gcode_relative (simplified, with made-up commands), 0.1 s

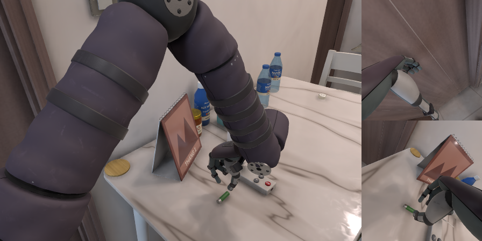R 207 -665 67, 1 -5 -100, 99 16 0, 12, tips 15 22 140, 15 62 141, 7 35 80, -9 32 70, -22 32 63. L 488 -34 293, 0 0 -100, -100 0 0, 114, tips 15 24 137, 21 -109 141, 4 -109 141, -13 -110 136, -28 -111 118. Camera -197 -266 610, 72 -47 -51, -57 -82 -5

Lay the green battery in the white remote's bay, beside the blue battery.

G4 P0
